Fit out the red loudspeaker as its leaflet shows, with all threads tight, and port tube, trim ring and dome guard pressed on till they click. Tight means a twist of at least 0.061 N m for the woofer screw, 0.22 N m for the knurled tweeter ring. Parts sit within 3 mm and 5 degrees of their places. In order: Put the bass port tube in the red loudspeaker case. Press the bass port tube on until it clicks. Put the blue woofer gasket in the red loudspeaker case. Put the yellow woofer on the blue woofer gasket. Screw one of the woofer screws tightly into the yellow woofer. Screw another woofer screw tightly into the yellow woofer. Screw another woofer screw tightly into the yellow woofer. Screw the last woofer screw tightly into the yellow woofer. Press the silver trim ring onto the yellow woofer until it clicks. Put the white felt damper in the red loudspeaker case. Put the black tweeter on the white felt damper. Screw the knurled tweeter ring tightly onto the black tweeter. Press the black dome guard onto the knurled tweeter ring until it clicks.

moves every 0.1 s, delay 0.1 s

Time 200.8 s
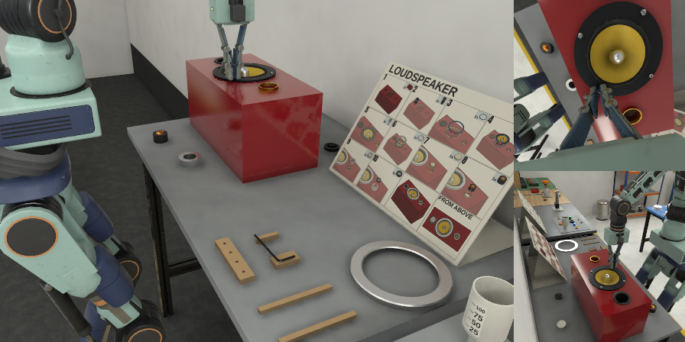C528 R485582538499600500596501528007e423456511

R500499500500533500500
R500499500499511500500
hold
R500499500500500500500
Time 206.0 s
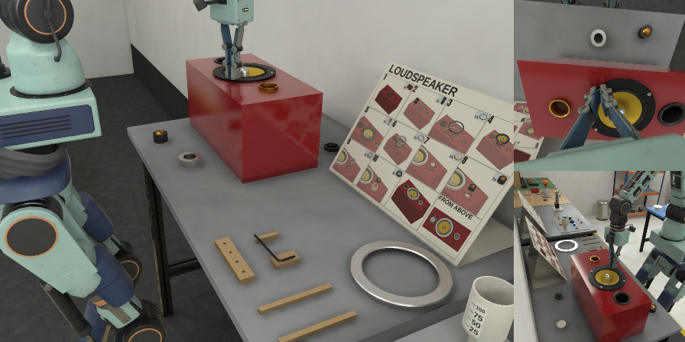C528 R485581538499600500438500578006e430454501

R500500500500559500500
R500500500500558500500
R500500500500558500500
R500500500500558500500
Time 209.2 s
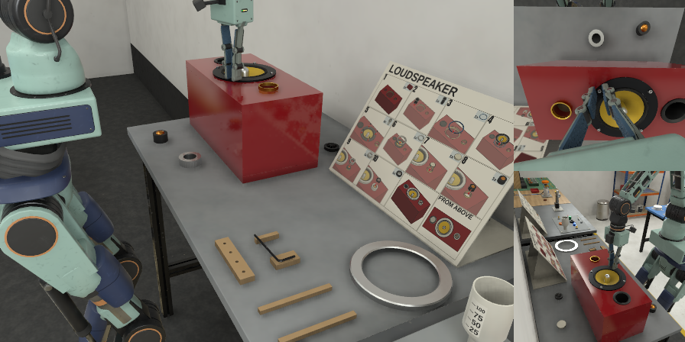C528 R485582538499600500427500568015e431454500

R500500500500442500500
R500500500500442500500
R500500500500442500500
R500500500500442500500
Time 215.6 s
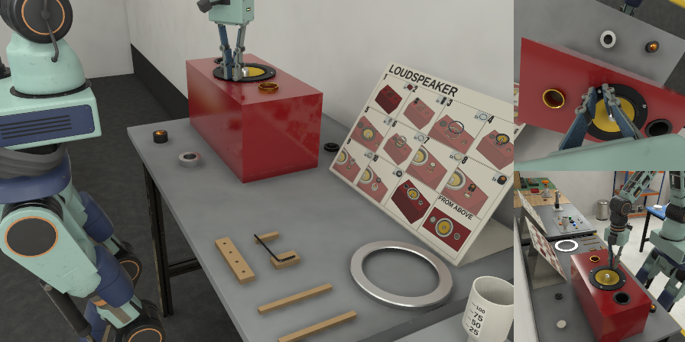C528 R485581538500600499409500541016e432454499

R500500500500442500500
R500500500500442500500e504500494
R500500500500442500500
R500500501500442500500
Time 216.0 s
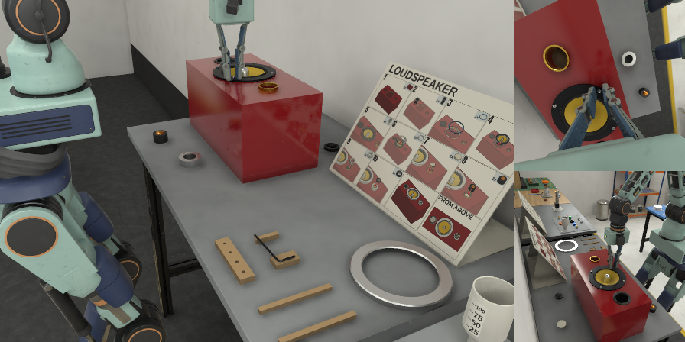C528 R485581538499600500410499456016e435455495

R500500500500443500500
R500500500500442501500
R500500500500442501500
R500501500500446500484
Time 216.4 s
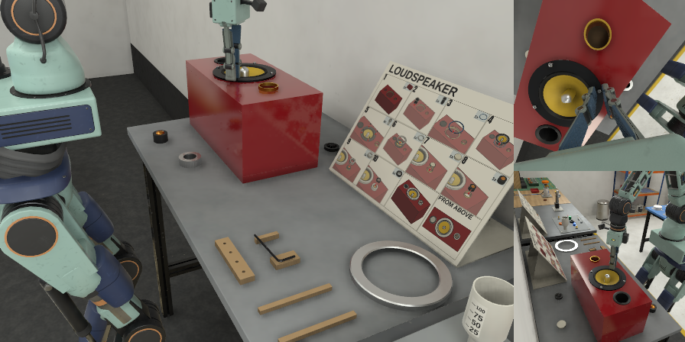C528 R485581538499600500476499403016e438455491

R500500500500466500500
hold
R500500500500498500500
R500500500500504500500
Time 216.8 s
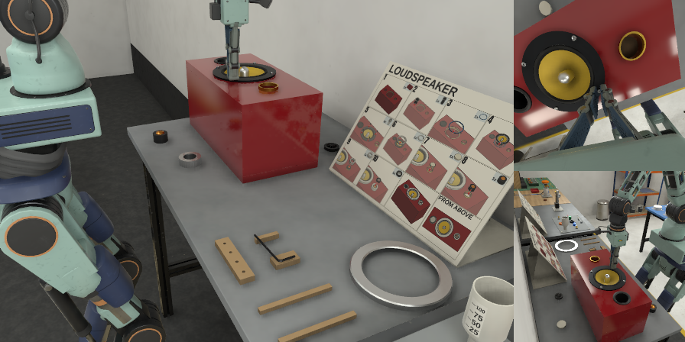C528 R485581538499600499528500404007e440456489

R500500500500524500500
R500500500500547499500
R500500500500557499500
R500500500500558500500
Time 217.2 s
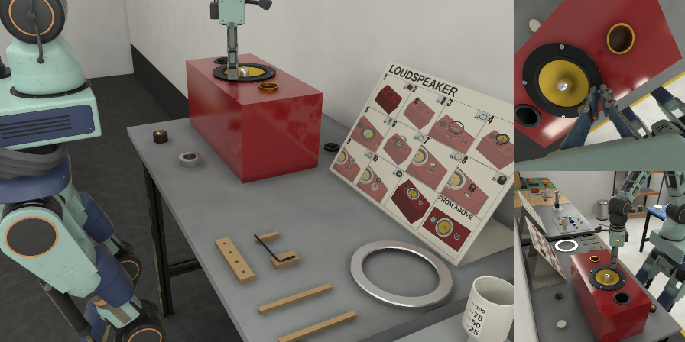C528 R485581538499600500493499400007e439455490

R500500500500558500500
R500500500500558500500
R500500499500558500500
R500500499500559500500
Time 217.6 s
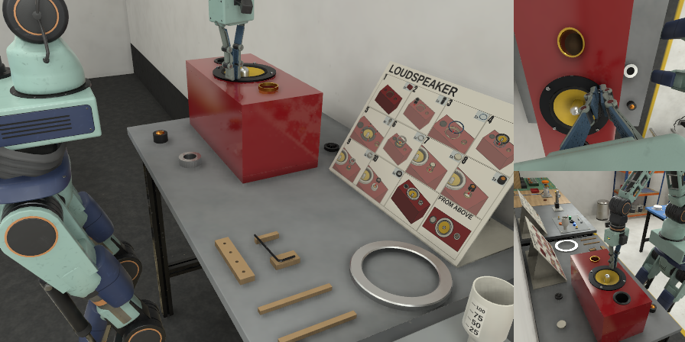C528 R485581538499600500419499441006e435455494

R500500499500558500500
R500500499499558500500
R500500499499557500500
R500500499500558500500
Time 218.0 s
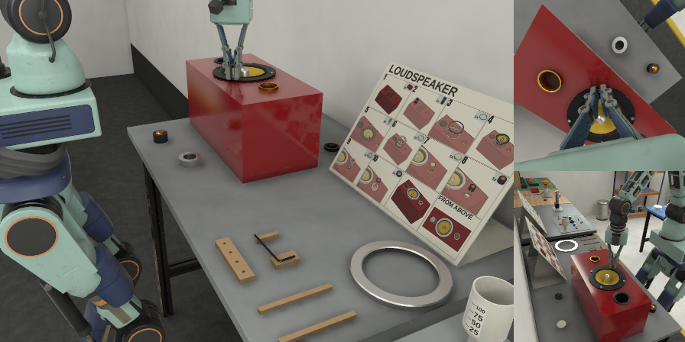C528 R485582538499600500403499524006e433454498

R500500499500558500500
R500500499500559500500e491501512
R500500499500559500500
R500500500499558500500
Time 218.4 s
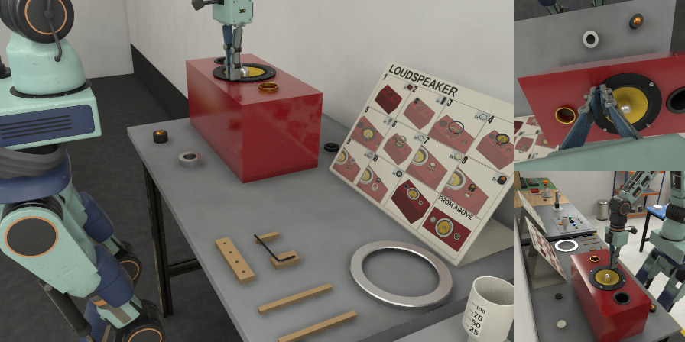C528 R485582538499600500457499590006e430455502

R500500500499558500500
R500500500500558500500
R499500500500558499500
R499500500500559499500
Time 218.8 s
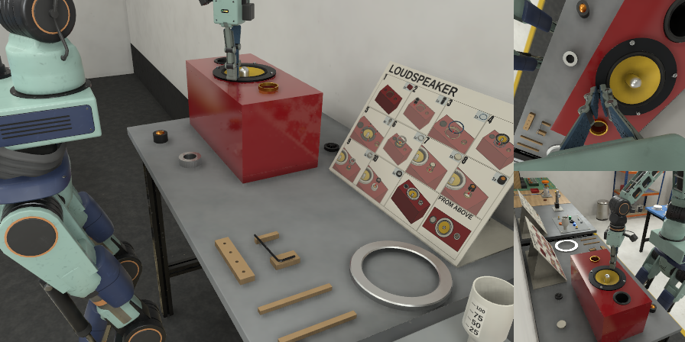C528 R485582538499600500540501591006e427455507

R500500500500558500500
R500500500500558500500
R500500500500558500500
R500500500500554500500
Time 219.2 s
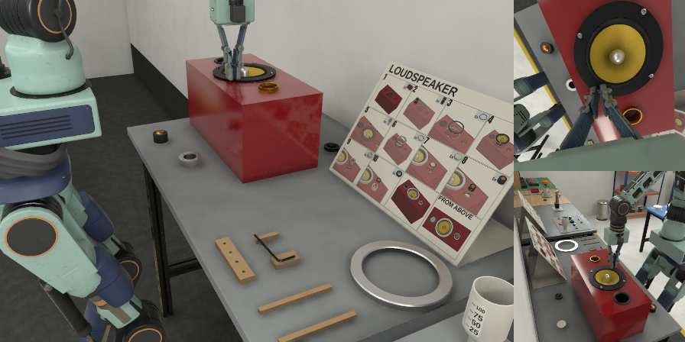C528 R485582538499600500596501527006e423456511

R500500500500534500500
hold
R500500500499502500500
hold
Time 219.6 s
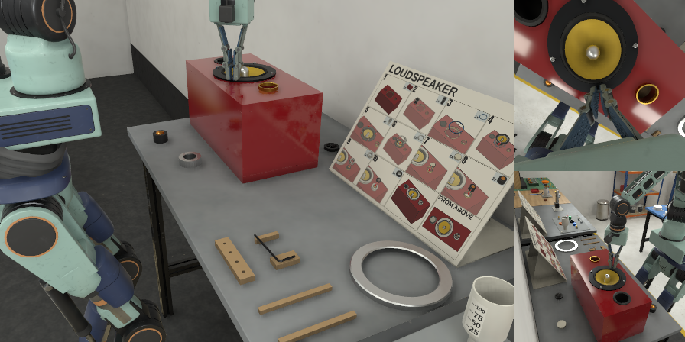C528 R485582538499600500597501476006e421457514

hold
R500500500500500500514
R500500500500500500509
hold
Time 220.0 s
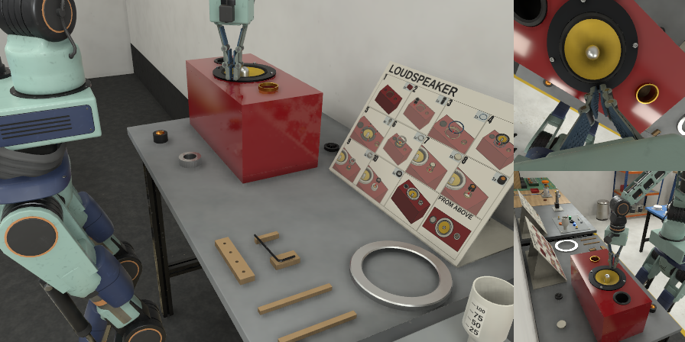C528 R485582538499600499597501476007e421457515

hold
R500501500500496500500
R500500500500476500500
R500500500500454500500
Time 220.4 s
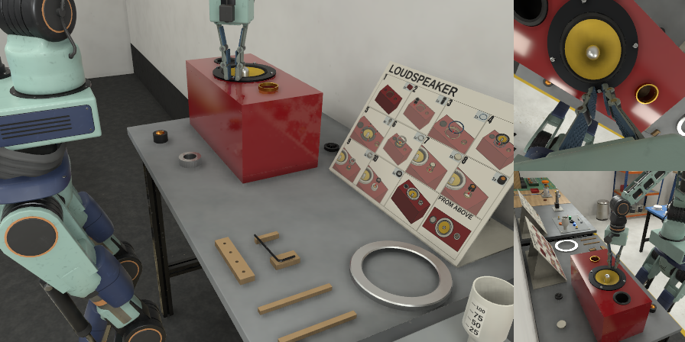C528 R485582538499600499597501478015e421457514

R500500500500443500500
R500500500500442500500
R500500500500442501500
R500500500500442501500
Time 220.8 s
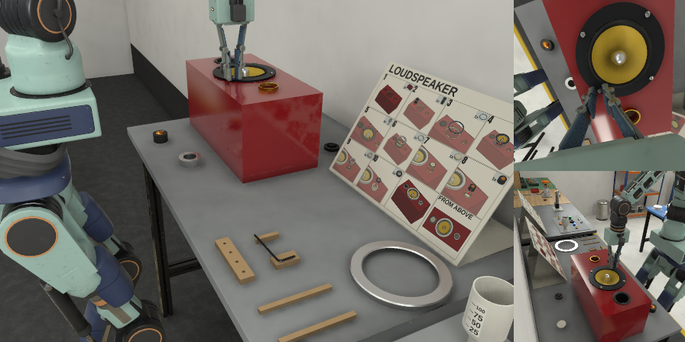C528 R485582538499600499586501552015e424456509

R500500500500442500500
R500500500500441500500
R500500500500442501500
R500500500500442501500
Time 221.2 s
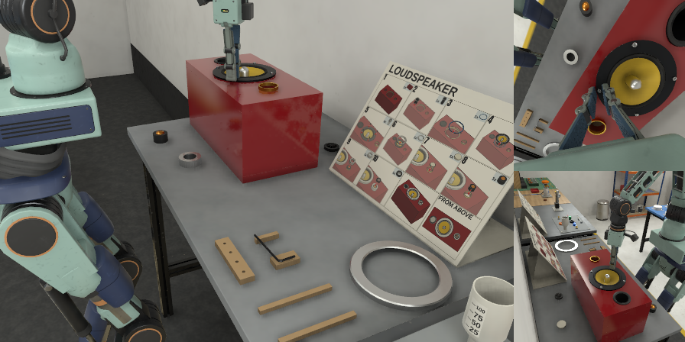C528 R485582538500600499515501599015e428455505

R500500500500442500500
R500500500500442500500
R500500500500442500500e505499494
R500500500500442501500
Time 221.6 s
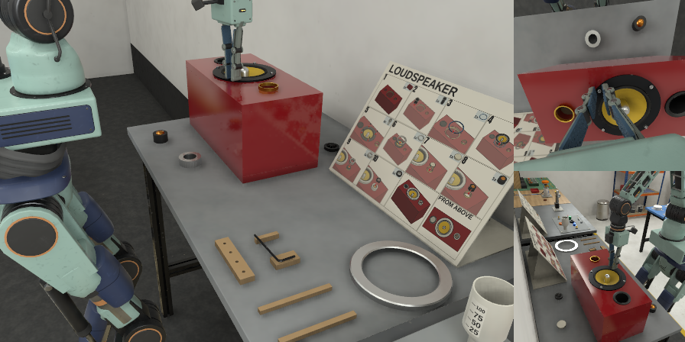C528 R485581538500600499434500575015e431455500

R500500500500442501500
R501500500500442500500
R500500500500442500500
R499500500500442500500
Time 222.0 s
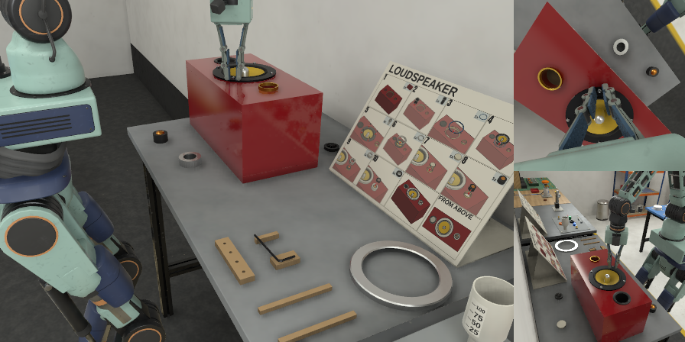C528 R485581538499600500400499498015e433454497

R500500500500442500500
R500500500500442500500
R500500500500442500500
R500500500500442501500
